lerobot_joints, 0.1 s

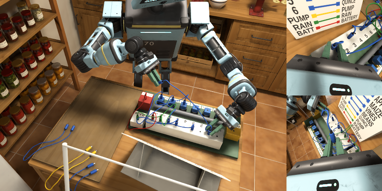R joints 104 27 -59 114 -114 78 30, 521 0 262, 47 54 -70, 76 -65 0, 13. L joints 84 34 -35 62 -90 75 -54, 687 248 109, 33 -70 -63, -90 -44 2, 22. Torso joints 419. Base. Camera 1311 -75 1023, -68 0 -73, 0 100 1
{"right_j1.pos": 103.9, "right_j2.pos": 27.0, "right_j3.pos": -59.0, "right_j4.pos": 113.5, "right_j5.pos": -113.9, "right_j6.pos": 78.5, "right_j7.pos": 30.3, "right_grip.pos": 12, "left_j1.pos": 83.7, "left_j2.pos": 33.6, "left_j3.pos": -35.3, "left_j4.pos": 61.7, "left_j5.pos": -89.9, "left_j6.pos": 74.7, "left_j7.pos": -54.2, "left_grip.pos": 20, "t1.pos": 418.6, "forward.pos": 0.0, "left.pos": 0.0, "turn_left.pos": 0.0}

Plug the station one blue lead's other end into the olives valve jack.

{"right_j1.pos": 103.9, "right_j2.pos": 27.0, "right_j3.pos": -58.9, "right_j4.pos": 113.6, "right_j5.pos": -113.9, "right_j6.pos": 78.5, "right_j7.pos": 30.4, "right_grip.pos": 0, "left_j1.pos": 83.9, "left_j2.pos": 33.6, "left_j3.pos": -35.4, "left_j4.pos": 61.7, "left_j5.pos": -90.1, "left_j6.pos": 74.7, "left_j7.pos": -53.8, "left_grip.pos": 26, "t1.pos": 418.7, "forward.pos": 0.0, "left.pos": 0.0, "turn_left.pos": 0.0}
